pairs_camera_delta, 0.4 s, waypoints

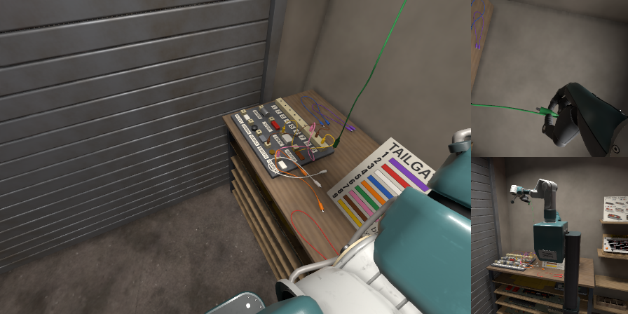R 298 -369 303, 81 57 14, 41 -72 56, 2, tips 17 34 107, 19 56 108, 6 45 62, -11 43 55, -22 42 51. Base. Head -25 52. Camera 1593, 0 -62 -79

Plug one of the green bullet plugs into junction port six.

position x=-1 y=-2 z=+3 rotation rx=-0.1 ry=+0.1 rz=+0.0 grip=-1 thumb thumb_x=+1 thumb_y=+8 thumb_z=-4 index index_x=+2 index_y=-8 index_z=-4 middle middle_x=+0 middle_y=-1 middle_z=+1 ring ring_x=+0 ring_y=+0 ring_z=+0 little little_x=+0 little_y=+0 little_z=+0 | base forward=+77 left=-11 turn_left=+0.0 | head pan=+0.1 tilt=+0.0
